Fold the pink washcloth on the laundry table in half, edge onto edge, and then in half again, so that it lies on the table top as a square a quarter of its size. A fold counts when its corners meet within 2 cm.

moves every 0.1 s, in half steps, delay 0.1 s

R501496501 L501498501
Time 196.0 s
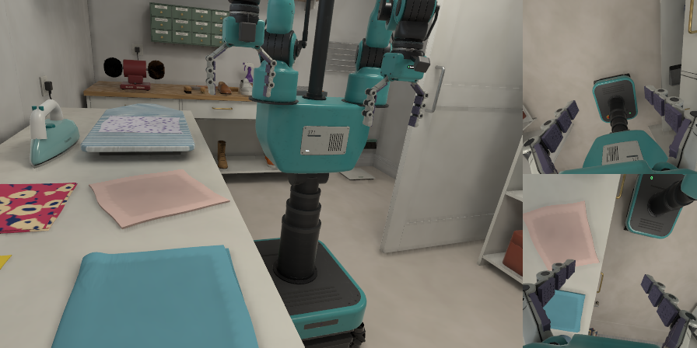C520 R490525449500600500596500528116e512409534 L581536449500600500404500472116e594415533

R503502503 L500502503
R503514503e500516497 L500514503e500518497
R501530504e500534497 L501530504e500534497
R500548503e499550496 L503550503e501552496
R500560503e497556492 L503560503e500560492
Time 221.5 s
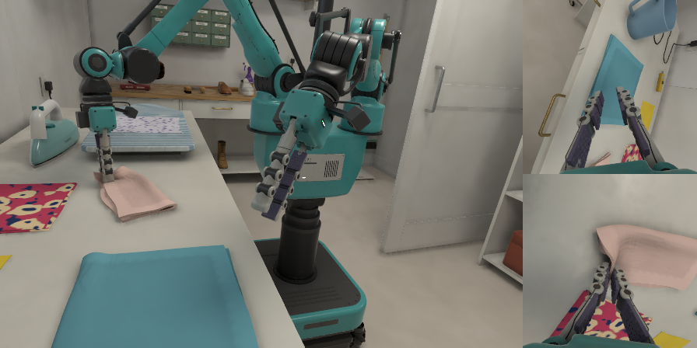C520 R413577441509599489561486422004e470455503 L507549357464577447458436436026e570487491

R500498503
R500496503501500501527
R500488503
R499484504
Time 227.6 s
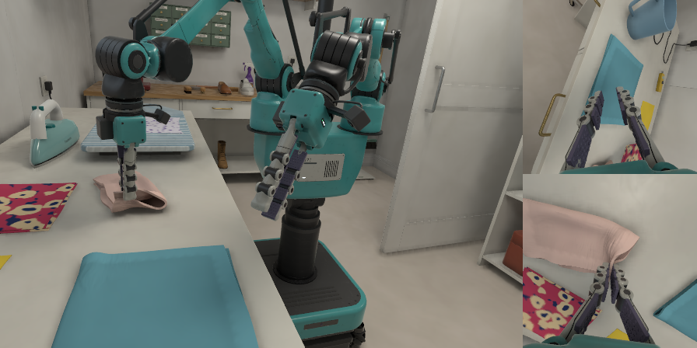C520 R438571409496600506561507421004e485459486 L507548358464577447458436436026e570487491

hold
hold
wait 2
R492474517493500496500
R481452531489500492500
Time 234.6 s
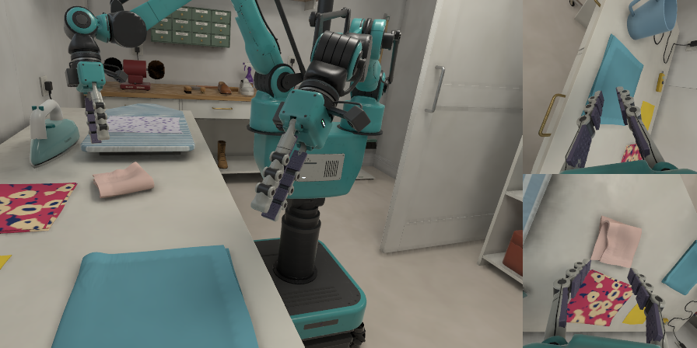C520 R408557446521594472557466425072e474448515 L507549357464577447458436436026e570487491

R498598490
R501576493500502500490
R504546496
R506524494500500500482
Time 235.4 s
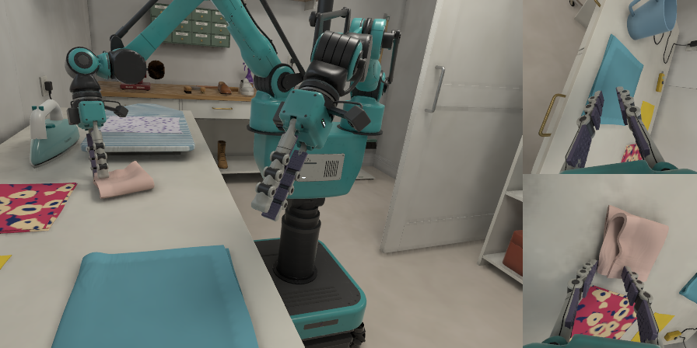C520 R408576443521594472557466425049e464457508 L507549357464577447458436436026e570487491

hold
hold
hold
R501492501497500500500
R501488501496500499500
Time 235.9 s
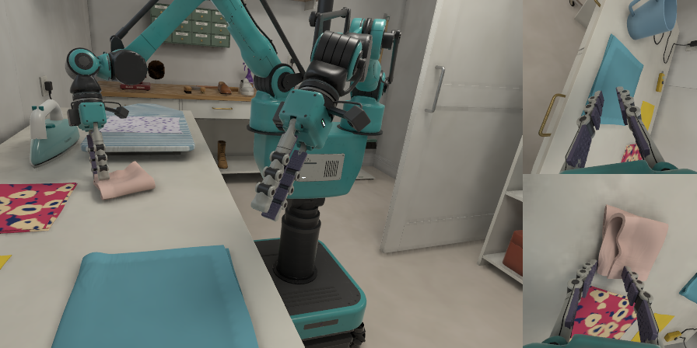C520 R409576442521594472556466425049e464457507 L507549357464577447458436436026e570487491

R501484501493500496500
R501482501491500494500
R501484501
hold
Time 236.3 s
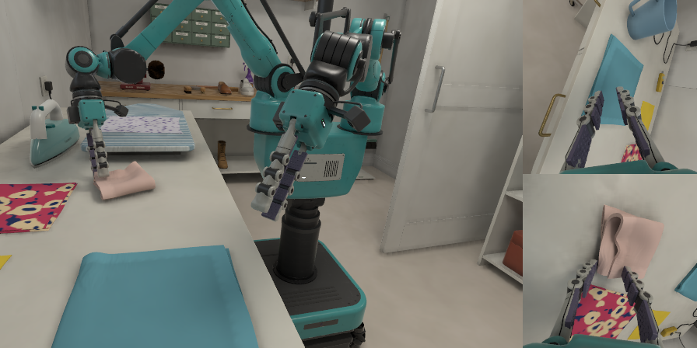C520 R409574441522592469556462426049e464457508 L507549357464577447458436436026e570487491

hold
hold
hold
hold
R497490509499500499500
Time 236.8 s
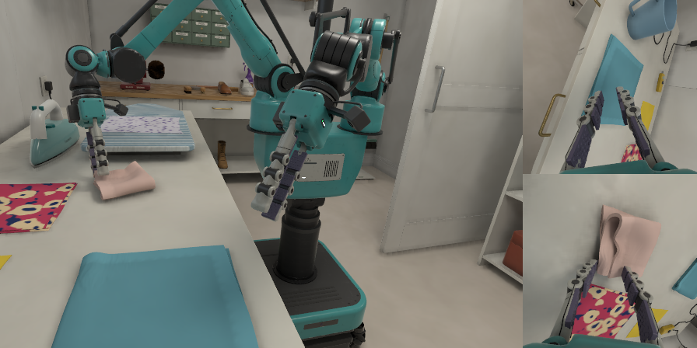C520 R409573441523592468556461427049e464457509 L507549357464577447458436436026e570487491

R492482517497500497500
R485462524
R481448529
R486454523
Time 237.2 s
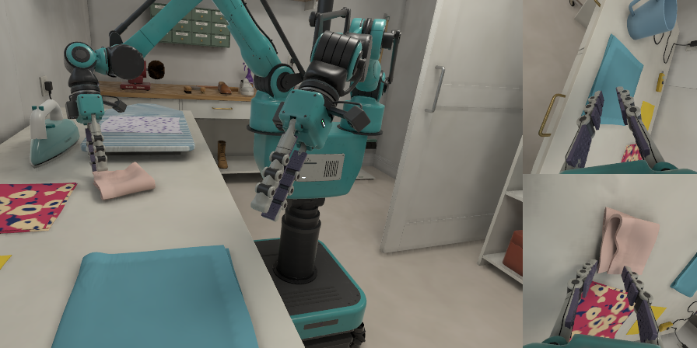C520 R407571444524591467555459427049e464456510 L507549357464577447458436436026e570487491

R493470516
hold
hold
hold
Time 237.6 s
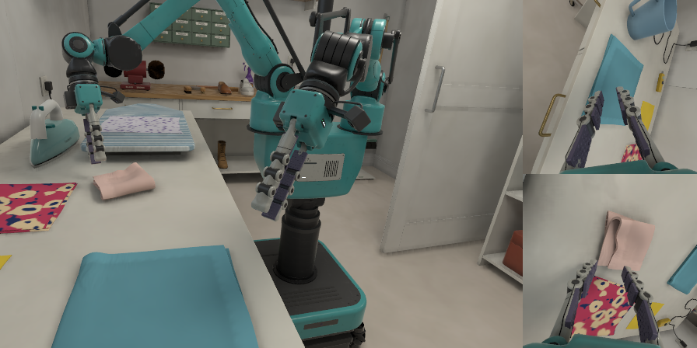C520 R406566446524591467555459427049e466454512 L507549357464577447458436436026e570487491

hold
R500522503501500501485
R500546503503500503500
R501558501
R501550501500500500482
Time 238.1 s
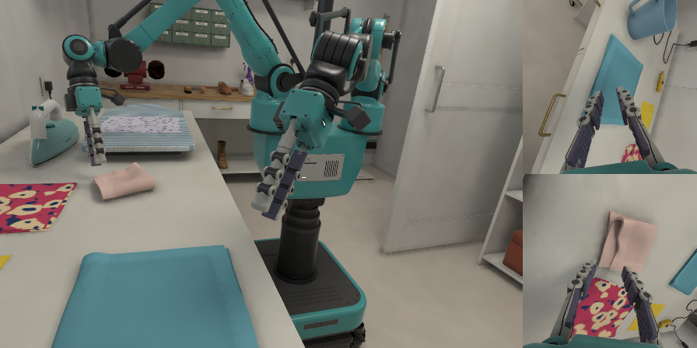C520 R406569446524592468555460427044e465455512 L508549358464577447458436436026e570487491

R503530500496500496500
R503514500490500493496
R503502500487500490500
R504498499487500490493
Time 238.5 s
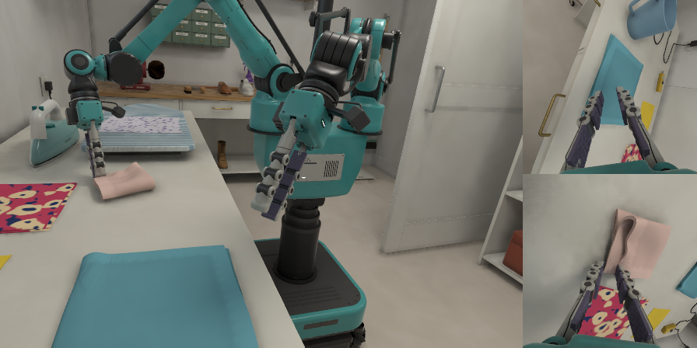C520 R406576446525591466555458427022e461459510 L507549357464577447458436436026e570487491

R506494497490500493500
R507494496493500496497
R506492497
R506492497
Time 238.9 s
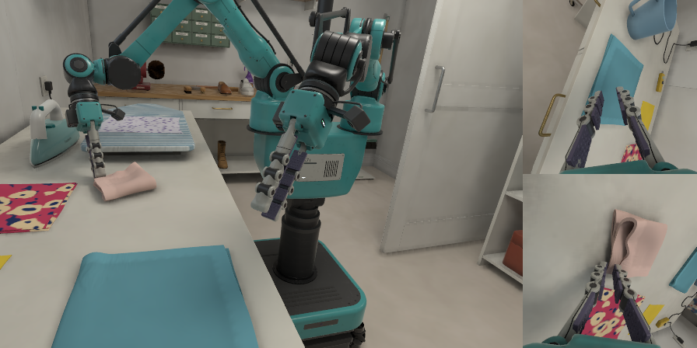C520 R407576445529588461553452430012e459460511 L507549357464577447458436436026e570487491

R504494499500500500500
hold
hold
hold
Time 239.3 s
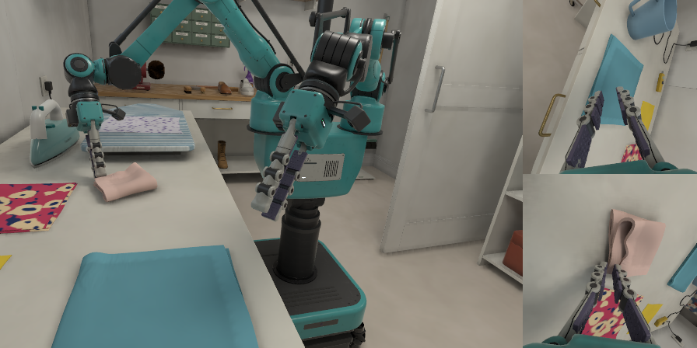C520 R407576444529587461553451430012e460460510 L507549357464577447458436436026e570487491

R503490500506500506515
R504486499513500510500
R507488493517500514500
R508496491519500515500
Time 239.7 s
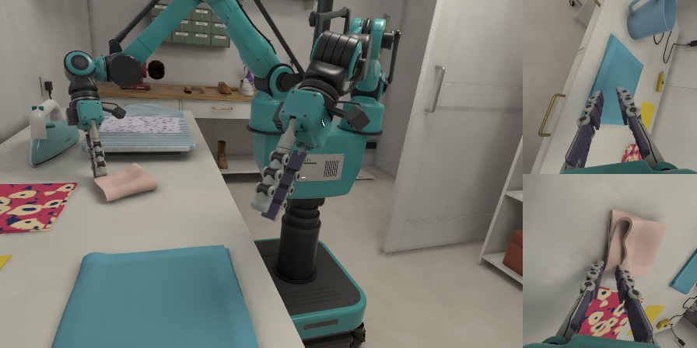C520 R407575444526590464554455429027e461459510 L507549357464577447458436436026e570487491

R507506493516500512500
R506510497511500508494
hold
R504502499503500503490
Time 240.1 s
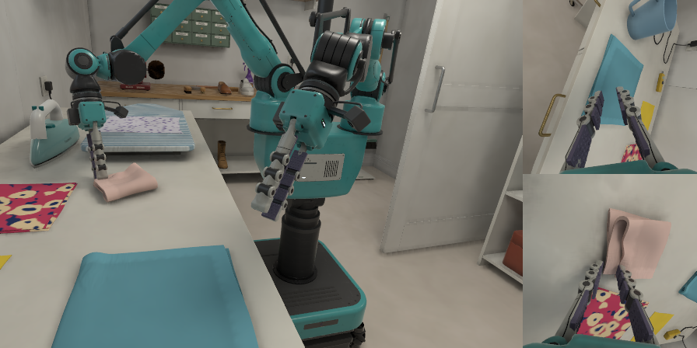C520 R408576443521594472556465425027e464457508 L507549357464577447458436436026e570487491

R506498497
R507496496
R506494497
hold
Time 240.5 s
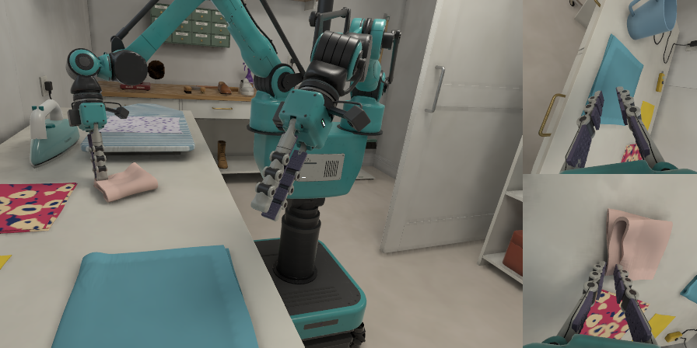C520 R409576442520594473557466425017e464457507 L507549357464577447458436436026e570487491

hold
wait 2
R499488504
R496474507499500499523
R496456510
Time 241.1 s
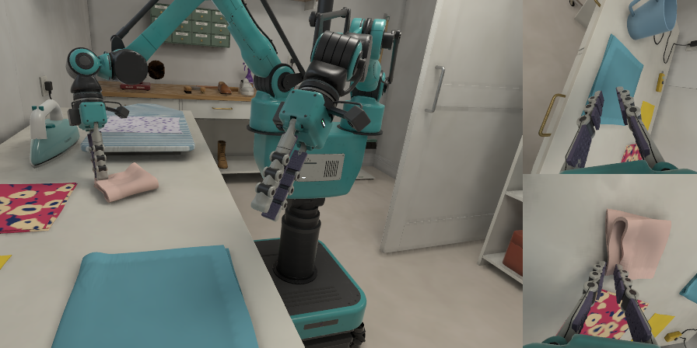C520 R409575442520594473557466425017e465457507 L507549357464577447458436436026e570487491

R496444510
R497452509
hold
hold
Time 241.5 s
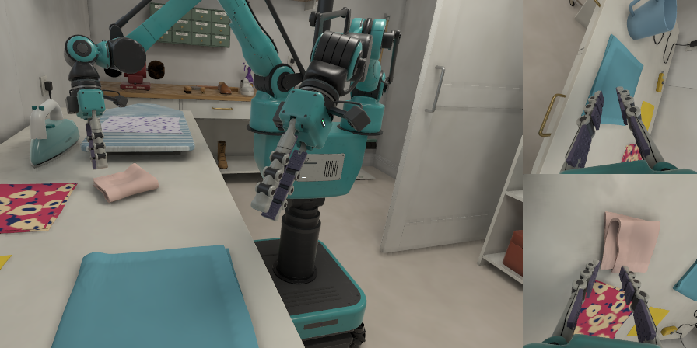C520 R408568443521594472556465425040e467454510 L507549358464577447458436436026e570487491

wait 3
R501496501
hold
hold
R508498497511500508500
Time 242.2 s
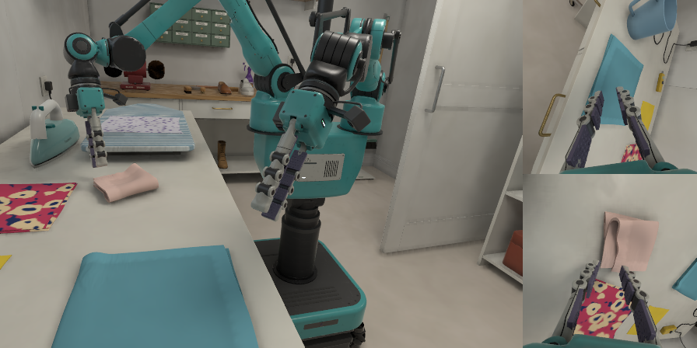C520 R408568443521594472556465425040e468454510 L507549357464577447458436436026e570487491

R515502493523500519500
R524502487533500526500
R528504485537500530500
R528506485539500529500
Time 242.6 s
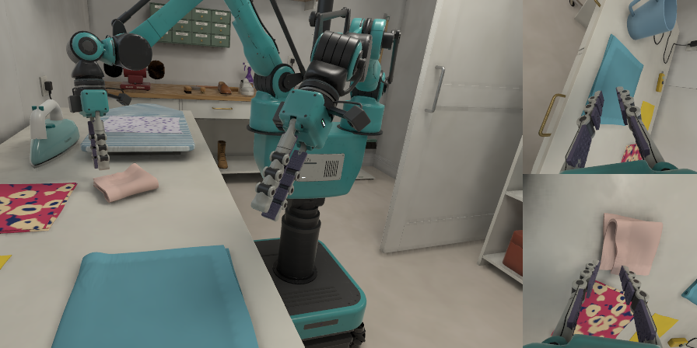C520 R410569442512598484559480422040e471453508 L508549357464577447458436436026e570487491

R525508485537500528500
R518522490529500522500
R511532494517500514494
R506532500509500508500
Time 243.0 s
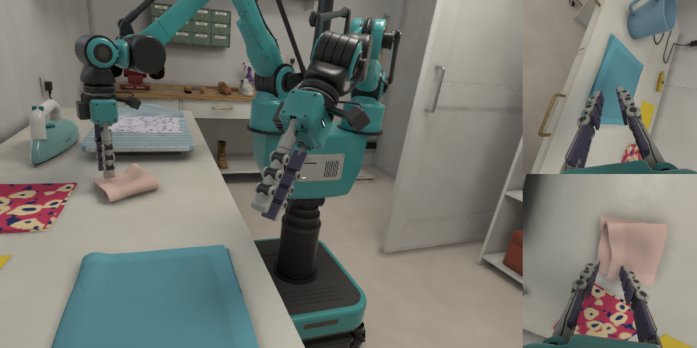C520 R414571439497600503560504420040e476453502 L507549357464577447458436436026e570487491

R503520500504500504486
R506508497503500503500
R507502496503500503490
R507502493504500501500
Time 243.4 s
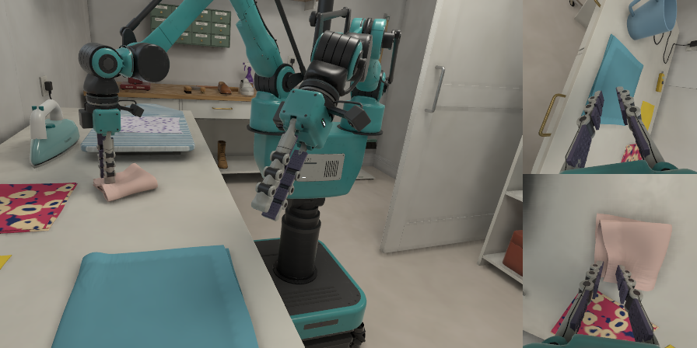C520 R415575439495600506560508420023e475455499 L508549358464577447458436436026e570487491

R508502491504500501491
R510502490503498503491
R510502490501498501495
R510500490499500499495
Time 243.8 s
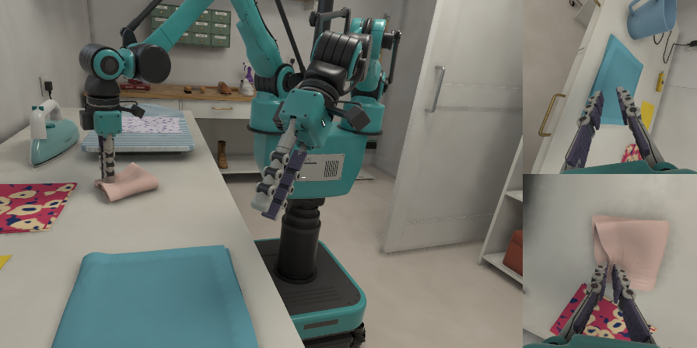C520 R416575437493599508560510421007e476455498 L507549358464577447458436436026e570487491

R508500491496500496500
R508502494
R506500497494500494500
R504490501493500493500
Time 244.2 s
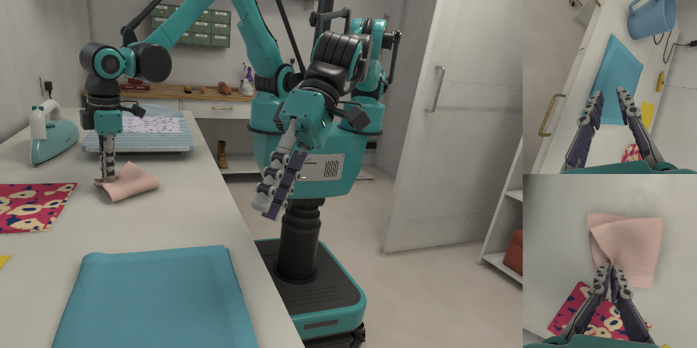C520 R417575435494600507560509421003e476455497 L507549357464577447458436436026e570487491

R501480504491500492500
R501480504
hold
hold
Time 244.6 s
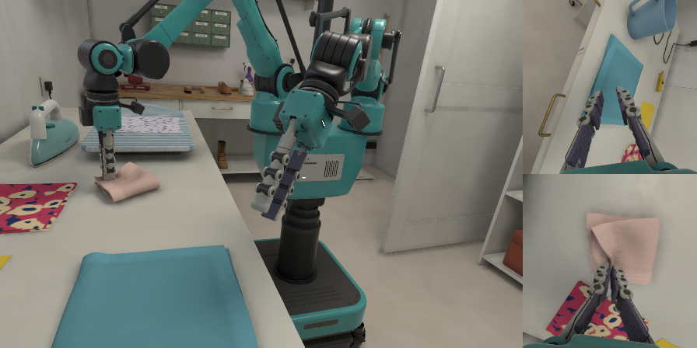C520 R417573436497600503560504420003e476454499 L507549357464577447458436436026e570487491

hold
hold
R501480504493500496500
R500466506486500492500
R497454509481500488500
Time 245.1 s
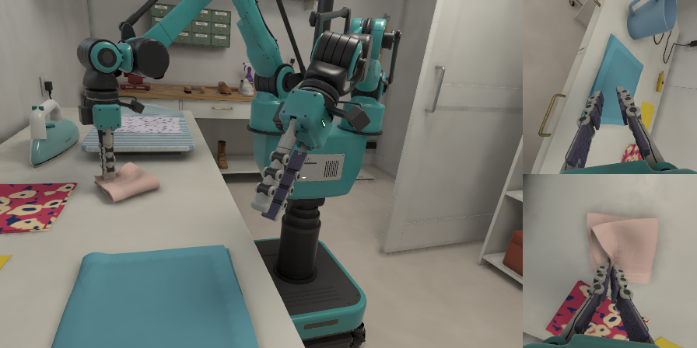C520 R417572436498600502561503420003e476454500 L507549357464577447458436436026e570487491

R495454511480500486500
R494464509486500489500
hold
hold
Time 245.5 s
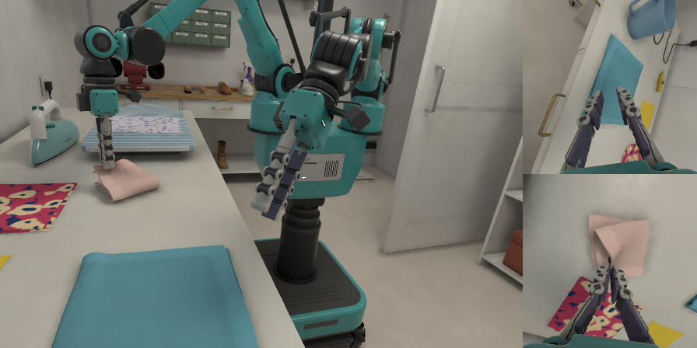C520 R416566437505600493560491421003e477451505 L507549358464577447458436436026e570487491

hold
hold
hold
hold
R515476487
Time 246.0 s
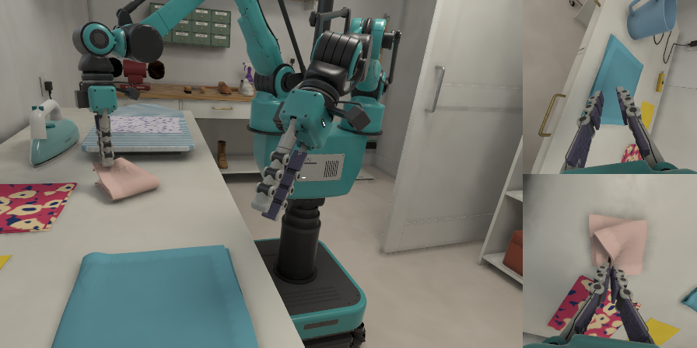C520 R416565437506599491560489421003e477450505 L507549357464577447458436436026e570487491

R529456470
R546450453501500501500
R551462444503500503500
R547484448503500503500
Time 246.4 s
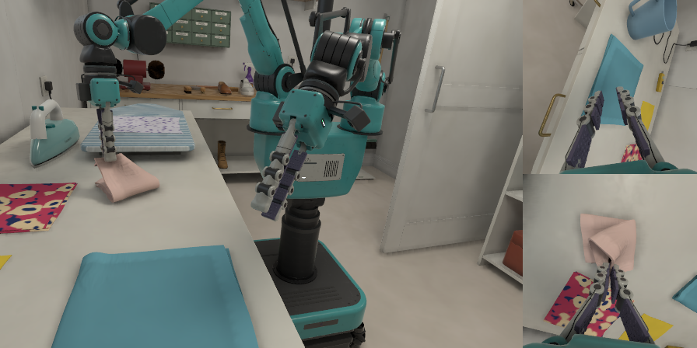C520 R420559432506600492560490421003e480449505 L507549357464577447458436436026e570487491

R539502460503500503500
R519510483
R499512507501500501500
R477520533501500501500
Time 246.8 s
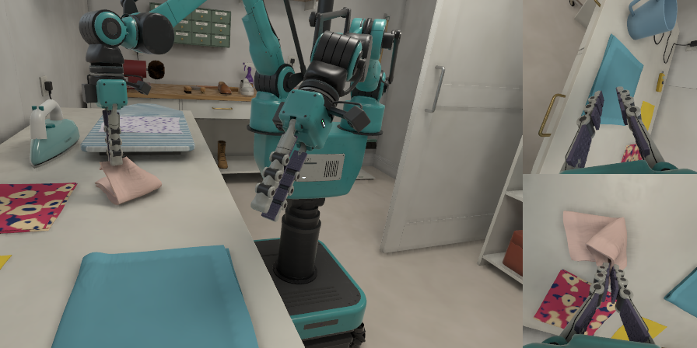C520 R426560426504600494560493421003e482449502 L507549357464577447458436436026e570487491

R464530549503500503500
R460542553504500504500
R463550547507500507500
R472550537509500506500
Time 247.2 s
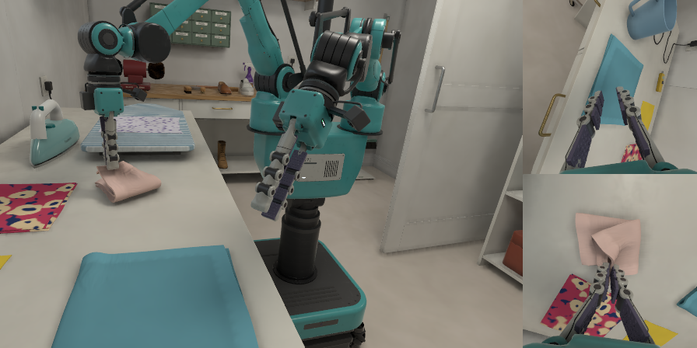C520 R420565432503600495560495420003e479450503 L507549358464577447458436436026e570487491

R481544526509500506500
R490528516
hold
hold
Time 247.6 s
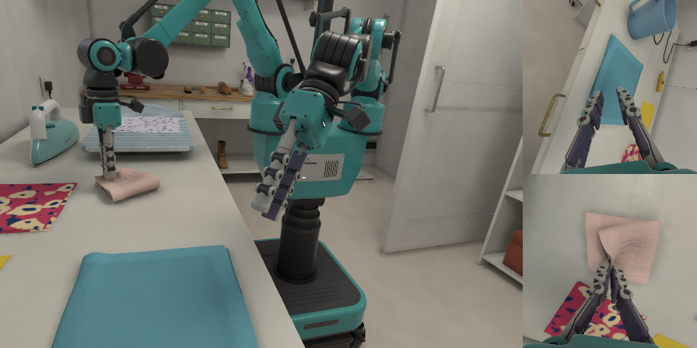C520 R417572436500600499561499420003e476453501 L507549357464577447458436436026e570487491

hold
hold
R501478501503500503500
R503460500506500506500
R506446497509500508500
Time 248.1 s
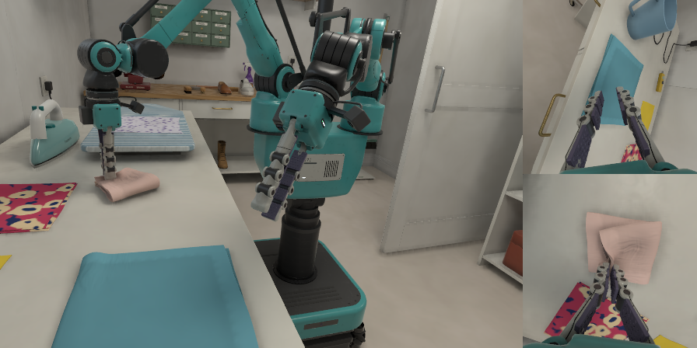C520 R417572436500600500560500420003e476453500 L507549357464577447458436436026e570487491

R506446497512500511500
R506462497
hold
R501490501
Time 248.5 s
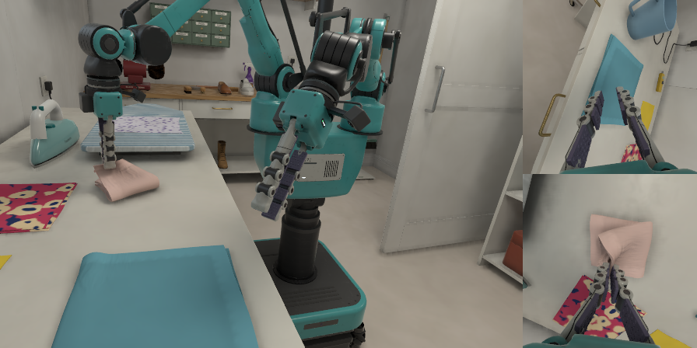C520 R418565436495600505560507421003e480451501 L507549357464577447458436436026e570487491

hold
hold
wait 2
R513474487
R526452473
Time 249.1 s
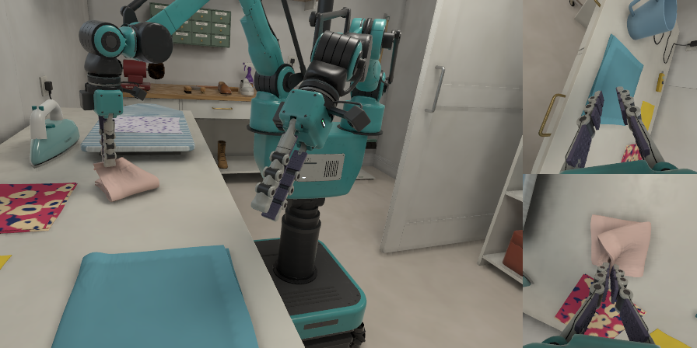C520 R418564435494600506560508421003e480451501 L507549357464577447458436436026e570487491

R549438447
R565440430
R579462415
R583488408500500500500
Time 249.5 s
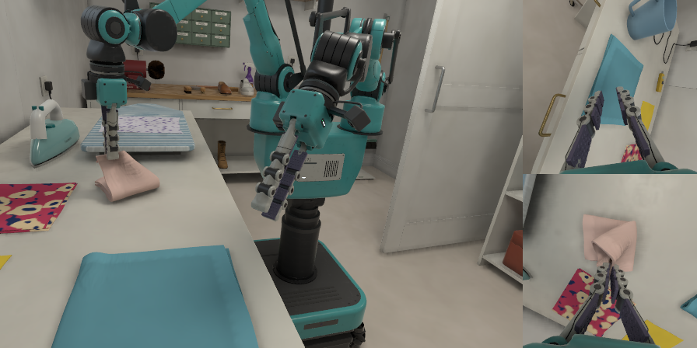C520 R423557429494600506560508421003e484449501 L508549357464577447458436436026e570487491

R581514414
R571528424
R556532442
R539528460
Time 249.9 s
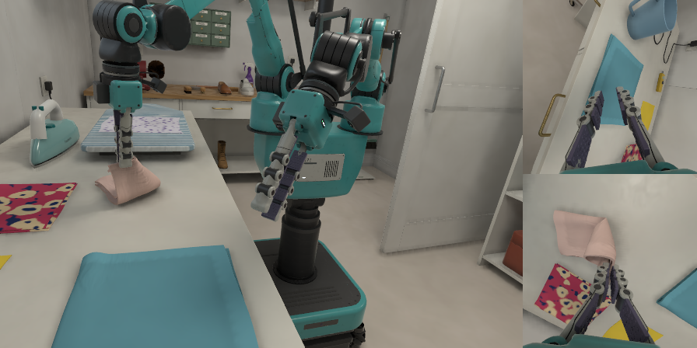C520 R436557414494600507560509421003e487452494 L507549357464577447458436436026e570487491

R524516478
R513506490
hold
hold
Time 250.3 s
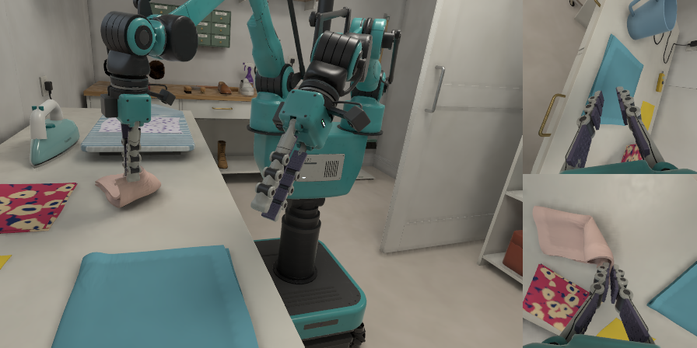C520 R441561409494600506560509421003e488455491 L507549357464577447458436436026e570487491

hold
hold
R510496493
R517496483
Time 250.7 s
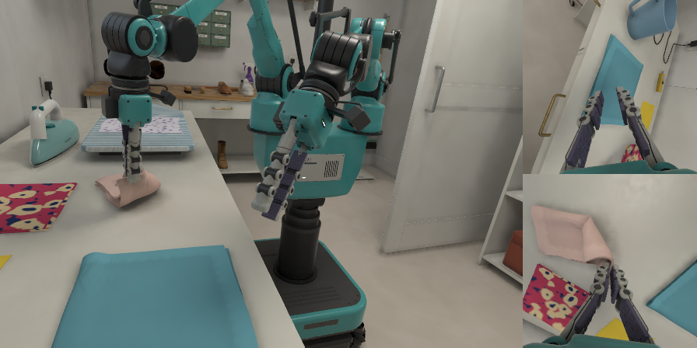C520 R441561409494600506560508421003e488455490 L507549357464577447458436436026e570487491

R518496481
hold
hold
hold
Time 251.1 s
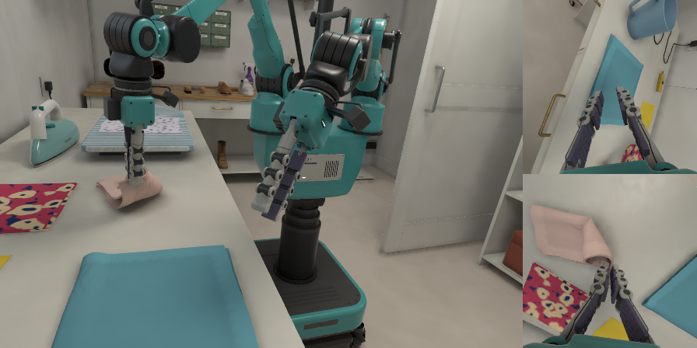C520 R443561406494600506560509421003e489456489 L507549357464577447458436436026e570487491

hold
hold
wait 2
R490478516
R478460532
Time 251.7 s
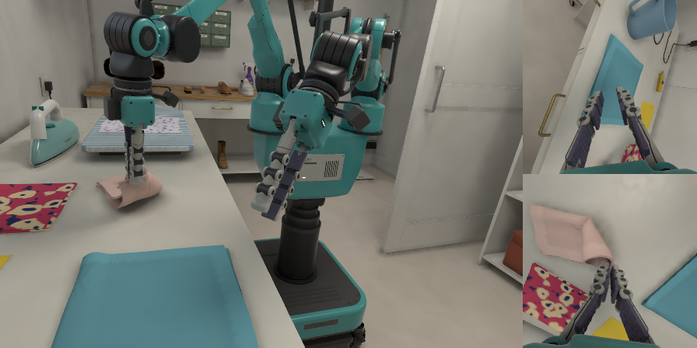C520 R443561406494600506560508421003e489456489 L507549357464577447458436436026e570487491

R459444557
R445442577
R434458592
R427478596
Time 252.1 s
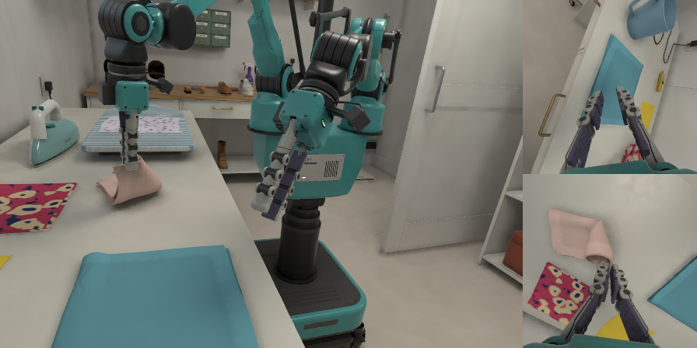C520 R438555413494600506560508421003e488451495 L507549357464577447458436436026e570487491

R427506593
R432530585
R443544570
R457548553
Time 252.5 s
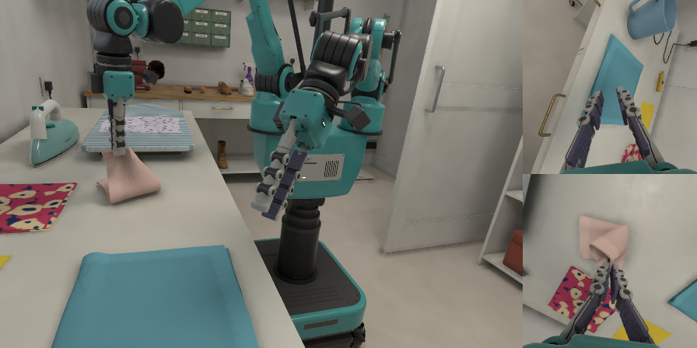C520 R426554427495600506560508421003e486448502 L507549357464577447458436436026e570487491

R474534533
hold
hold
R499498504
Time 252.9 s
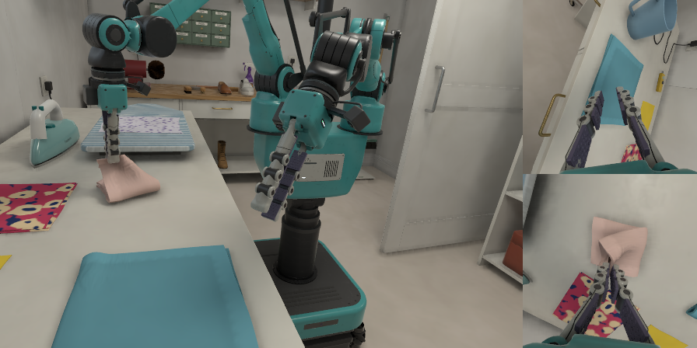C520 R421561433495600506560508421003e482449502 L507549357464577447458436436026e570487491

hold
R500496503
R500502506
R496516510499500499500
R496530513497500497500
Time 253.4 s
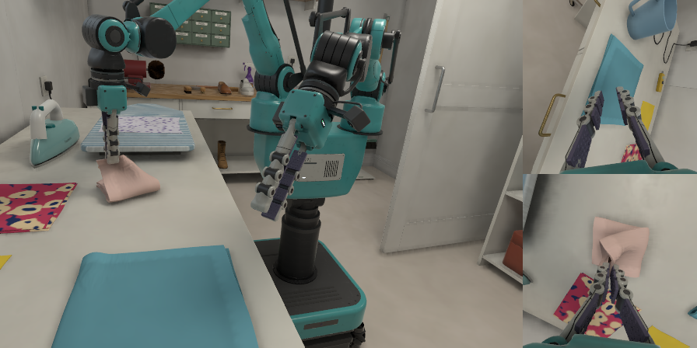C520 R420562434494600506560508421003e482450502 L507549357464577447458436436026e570487491

R496540513496500496500
R499544510496500496500
R502546507
R501538504
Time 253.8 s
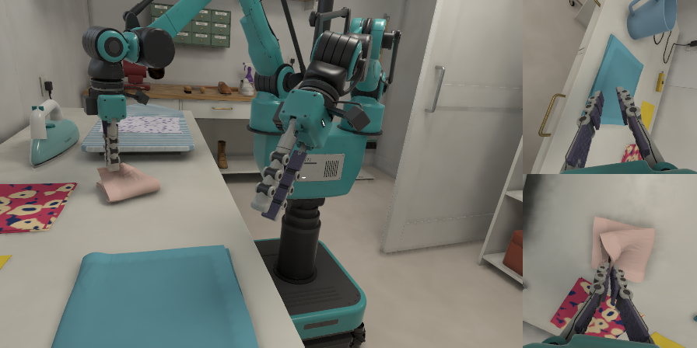C520 R420568435496600504560506421003e480451501 L507549357464577447458436436026e570487491

hold
R501508501
hold
hold
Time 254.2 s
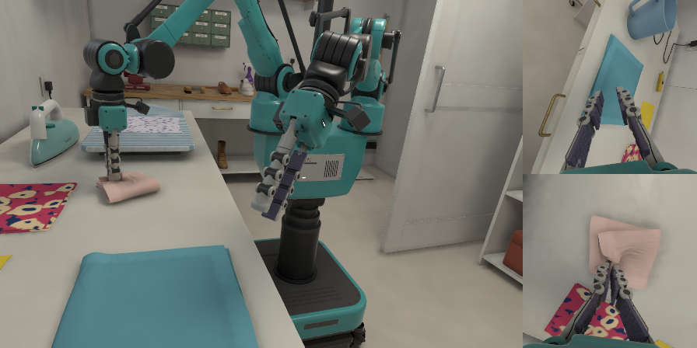C520 R420573436497600504560505420003e478453499 L507549357464577447458436436026e570487491

R501498501500500500510
hold
hold
hold
